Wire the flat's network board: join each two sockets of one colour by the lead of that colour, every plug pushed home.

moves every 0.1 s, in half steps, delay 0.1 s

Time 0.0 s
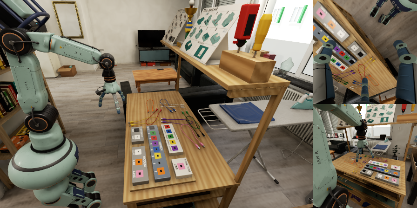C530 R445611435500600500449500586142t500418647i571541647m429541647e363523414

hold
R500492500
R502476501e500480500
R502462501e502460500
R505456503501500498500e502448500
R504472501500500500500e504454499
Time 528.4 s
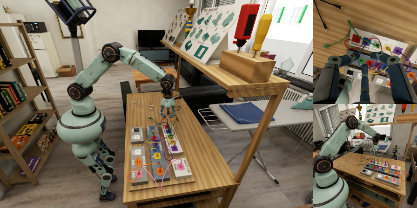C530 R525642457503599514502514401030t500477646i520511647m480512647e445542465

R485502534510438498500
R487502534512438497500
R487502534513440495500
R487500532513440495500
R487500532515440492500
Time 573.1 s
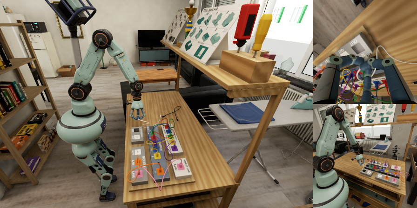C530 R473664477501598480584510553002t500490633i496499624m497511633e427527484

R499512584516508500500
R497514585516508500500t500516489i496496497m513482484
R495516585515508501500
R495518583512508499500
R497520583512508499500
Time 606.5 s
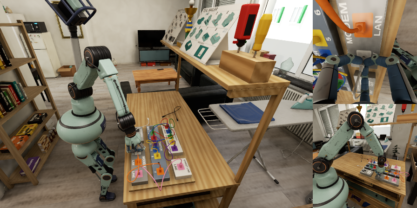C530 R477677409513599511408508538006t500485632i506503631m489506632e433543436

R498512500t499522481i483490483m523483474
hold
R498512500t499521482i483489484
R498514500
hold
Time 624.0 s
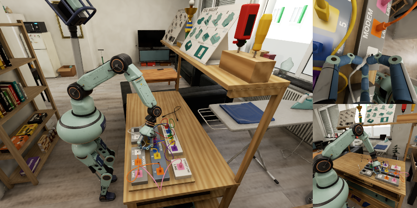C530 R483680415468580449405470512010t500485632i511506632m489507633e455557460

Rt500504498m505497496
hold
R500498500t500504498i496498499m505496496
R500490500t500504498i496498499m506495495
R500480500
R498476500i498499500m505496496
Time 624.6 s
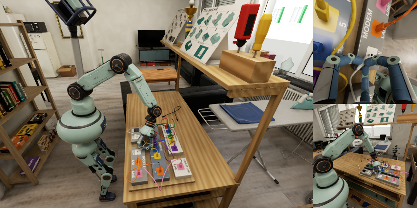C530 R483678415468580449405470512006t500486632i506504629m490507633e454556460

R498482500
R500486500
Rm505495496
R500496500
hold
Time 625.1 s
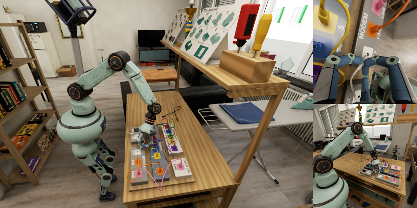C530 R483675415468580449405470511006t500486633i506503630m490508633e453553461

hold
hold
R500482500500500498500t500506496i496498498m507494494
R500460500499500494500t500507496i495497497m508493493
R498438500498500490500
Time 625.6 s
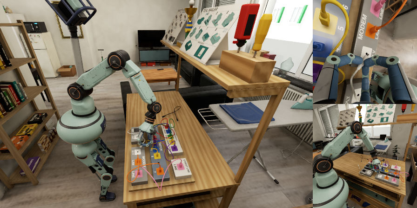C530 R483669415471580448404473512005t500486633i504502628m490508633e451550461

R496426501497502488500i497498499
R497418505494506483500t500508495i499500501
R496416507490514476500
R496428509486524466500
R496442509485534460500t500508494i501501502m506491493
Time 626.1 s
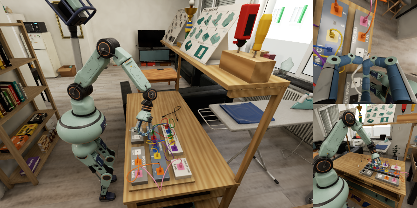C530 R483649416482581445403493523003t500486633i503501627m492509633e436534466

R496454509486538456500i500501502m507490493
R494460512486538456500t500509493m508489492
R491466516488538456500t500510492i498500501m509488490
R490470521490538455500
R488480527492538457500m508487490
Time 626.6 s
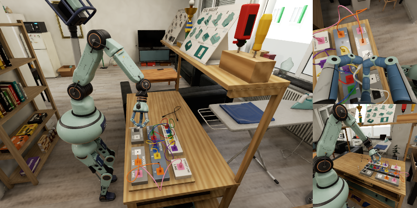C530 R481638420495579439423536553002t500486633i502501627m493509632e425525471

R487490532494536458500i496498498
R487496534498536457500t500508494i500501501m503488494
R487500534500536457500
R487500534501536459500i500501501
R487500534503536458500i500501501
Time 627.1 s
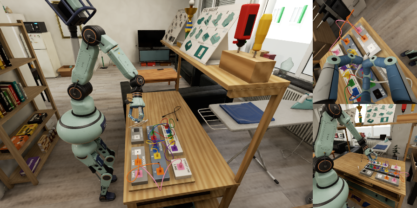C530 R478637429506578438464560571002t500486633i502500627m493509633e417521475

R487500534505536458500
R487500532507536457500
R487500534508536457500
R487502534510534457500
R487506532513534458500t500508493m502487493
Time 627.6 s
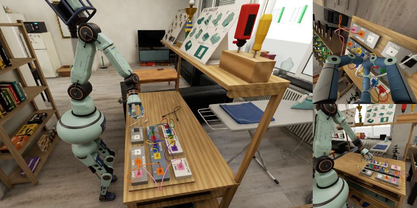C530 R475637439517577439514559579002t500486633i502500627m493509633e411518478

R488512529514536462500
R489524525516538463500
R492534520517540467500i500502502m503487494
R495540515517542469500t500509493i500501501m504487493
R496544511516544470500t500510493i499500500m505486492
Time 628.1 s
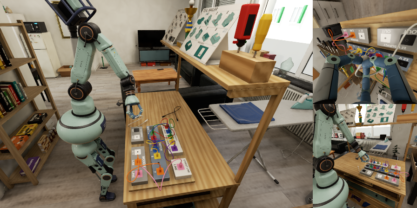C530 R473644445522579443558536573002t500486633i502500626m492509633e413519479

R496554509516544474500t500511492i498500499m506485490
R498562509515542478500i497499499
R499572506508528492500m506484490
R501576506504512507500i497499498m506485490
R501570504501504512500t500509493i500501501m504485492
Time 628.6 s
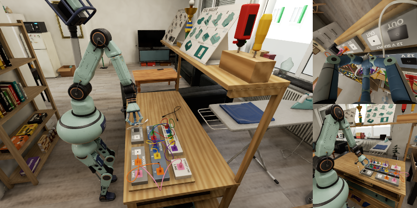C530 R472664447513582445581523554001t500486633i501500626m492509633e430529481

R500556502501500512500t500508494m503488494
R498542500
R500528500501500504500t500509494
R500516500501500504500
R500508500
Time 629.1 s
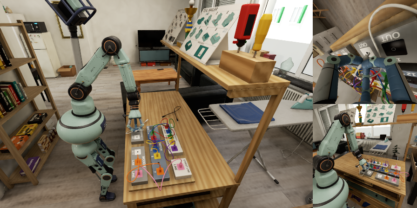C530 R472673447509583445579527554002t500486633i501500626m492509633e440537481

hold
hold
hold
R500480500499500496500
R500460500500500492500
R497440503499498488500t500508494i501501502m502489495
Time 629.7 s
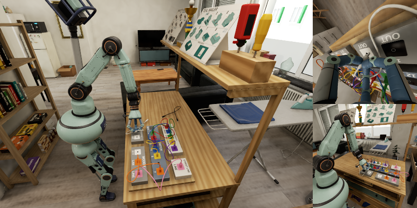C530 R472670447510583445580526554002t500486633i501500626m492509633e437533481

R497426505501498485500
R496414511505500485500
R496406517507504484500
R494406528513506487500i501502502m503488494
R493418539521506491500t500509493i500501501m504487493
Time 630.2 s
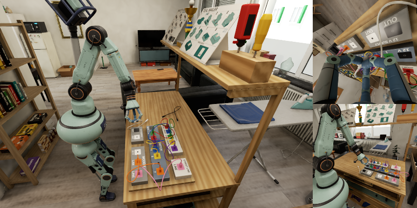C530 R471645452522584450583510554002t500486633i501500626m492509633e410518480

R494444553527504500500t500510493i499501500m505487492
R495468565532500505500i499500500
R496488571535498508500m505486492
R495496569537498508500
R495500567539498507500t500509493
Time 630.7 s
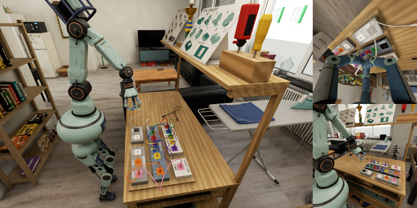C530 R469637467519594472584499554002t500486633i501500626m492509633e396514479

R495502565538498505500
R497502564538498504500
R496504563539498501500
R495510559539498501500
R494520555537500502500
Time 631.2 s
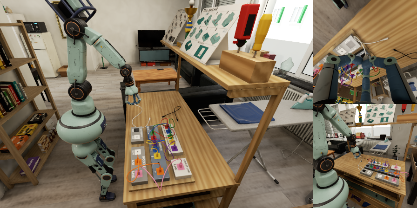C530 R467637487516598510583481552002t500486632i501500626m492509633e395514479

R497536548533504502500
R498548544531506503500
R498556537528508504500
R499562533524508505500
R497568531520510506500
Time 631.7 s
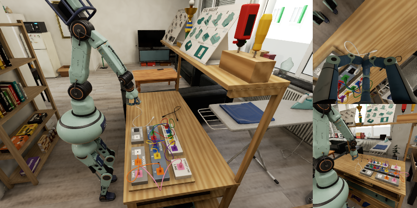C530 R466648498515593532586472542002t500486632i501500626m492509633e410518478

R497572530517510504500
R497580530511508504500
R499584529505504503500
R499584531503502505500
R499578529501500506500
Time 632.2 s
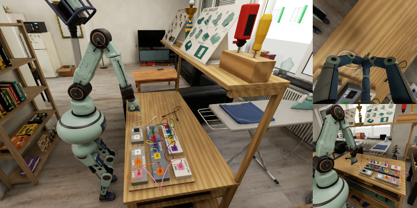C530 R465670507513590541590472534002t500486632i501500626m492509633e433531481

R499568523500496508500
R500556516500496508500
R501540512499496506500t501508494i500501501m503488494
R500526508t500507495i502502502m502489495
R499514504500498502500
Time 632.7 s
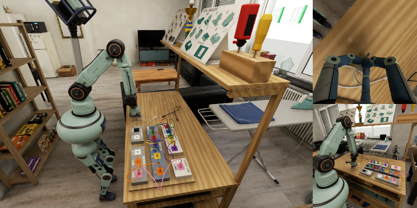C530 R465686512505591541590478537002t500486633i501500626m492509633e446542485

R499508502
hold
hold
hold
hold
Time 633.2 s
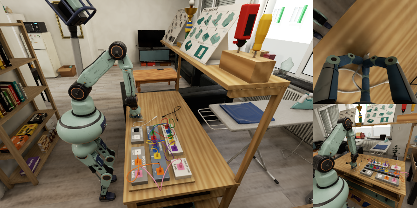C530 R464687513504591542590479537004t500486633i503501627m490508633e447543485

Ri499500500
hold
R502502500
R502506500
R500510500
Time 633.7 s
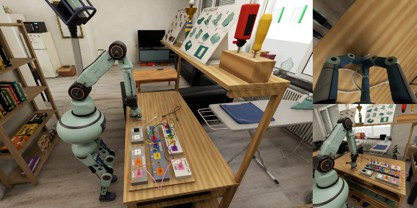C530 R465687513504591542590478537004t500486633i503501627m490508633e447544485

R500510500
R500510500
R500510500
R500510500
R500510500t500507496m509493493
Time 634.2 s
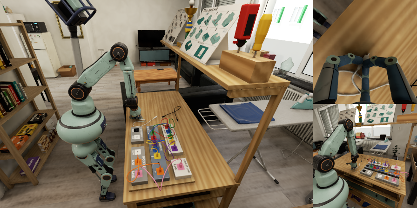C530 R465690513504591542590479537004t500486633i502501627m490508634e449546485

R498512500
R498512500
R500510500
R500498500t500507496i499499502m507492493
hold
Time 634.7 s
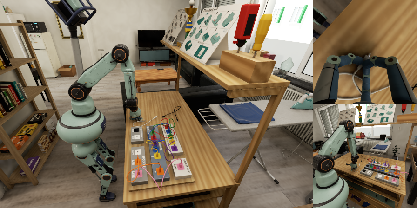C530 R464692513504591542590478537002t500487632i502501625m493509633e450548485

Ri499500502
Rt500508495i498500501m507491493
hold
hold
Rt500505497i499500500m504495496
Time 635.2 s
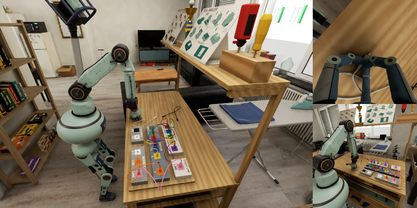C530 R464691513504591542590479537002t500487633i502501626m493509633e450547485

R500500500500500502500t500501500i499500500m501499500
Rt500498500i502501500m498501500
Rt500496500i504502501m496502500
Rt500490500i511506502m491504499
Rt500491499i514508504m490503499
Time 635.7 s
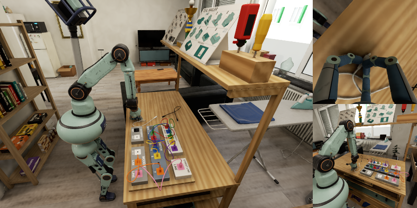C530 R464691513504591542591479537007t500484634i504502626m490510633e450548485

R502498500t500495499i513508505m492501500
hold
R500500500
Ri502502501
hold
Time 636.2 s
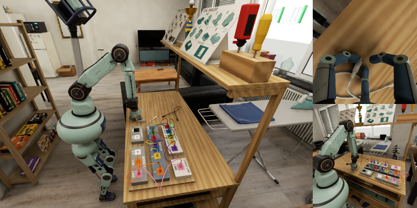C530 R465691513504591542591479537028t500477633i518510632m481512633e450547485

Ri501501501
R500496500
R500488500
R500478500
R498472500
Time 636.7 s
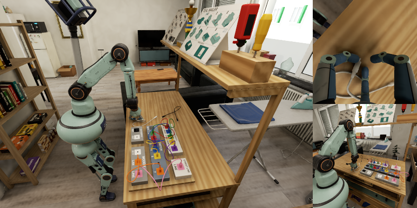C530 R465689513504591542591479537029t500477633i519511633m481512633e448545485

R498480500
R500492500
hold
hold
R504482499501508498500
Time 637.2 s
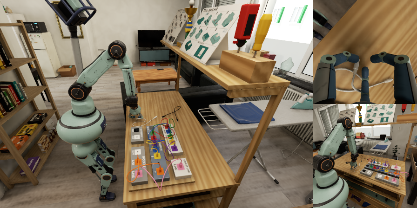C530 R464686513504591542591479537029t500477633i519511633m481512633e446543485

R510460498503516495500
R523446495506528492500
R541446490510538491500
R561454488513548493500
R577466488515552494500
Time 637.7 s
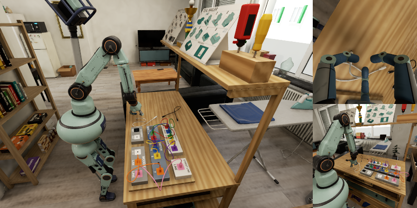C530 R472674511519588544595473513029t500477633i519511633m481512633e437534482

R584484489518548496500
R584496491516544496500
R575506495511532495500
R559512499507520496500
R540516503
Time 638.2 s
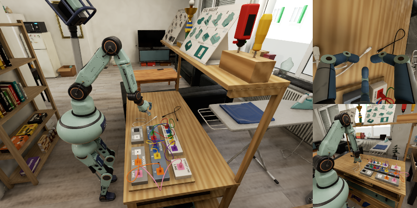C530 R495672509540581544591471471029t500477633i519511633m481512633e442538481

R524516505501502498500
R514510505
R505506503
R502502501
hold
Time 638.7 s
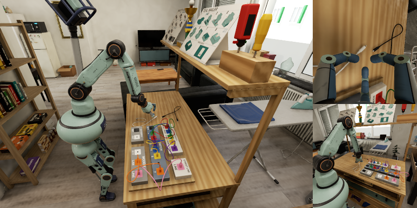C530 R499675510541580544591470470029t500477633i519511633m481512633e445541481

hold
hold
R506512509500498500500
R512524518
R518534523500498500500
R520538524500498500500
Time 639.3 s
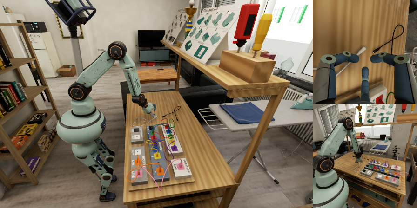C530 R500678513540580545591470471029t500477633i519511633m481512633e449546483

R520542524500498500500
R519542520500498498500
R514534515
R508522508
R503510505500500500500
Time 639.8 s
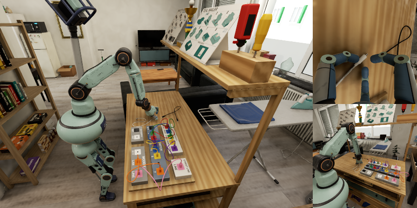C530 R505688518540580545591470473029t500477633i519511633m481512633e455555487

R500504502
hold
hold
R500502500
R500506500
R500510500
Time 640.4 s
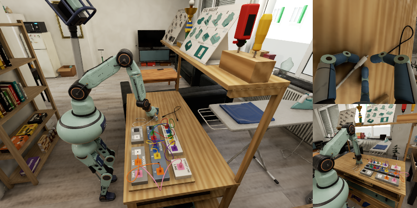C530 R505690518540580545591470473029t500477633i519511633m481512633e456556487

R500510500
R500500500
hold
hold
hold
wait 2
